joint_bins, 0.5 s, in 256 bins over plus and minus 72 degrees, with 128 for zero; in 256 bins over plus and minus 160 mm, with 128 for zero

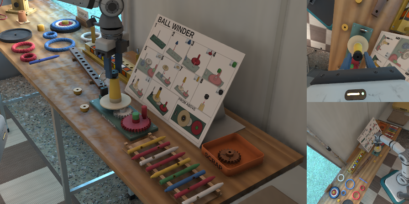R joints -5 17 93 0 70 46, 568 44 151, -1 1 -100, 66 75 0, 39. Torso joints 322. Base. Camera 536 -1147 745, 11 85 -51, 99 -13 0

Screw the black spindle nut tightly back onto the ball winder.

128 128 128 128 128 79 90 128 128 128 128
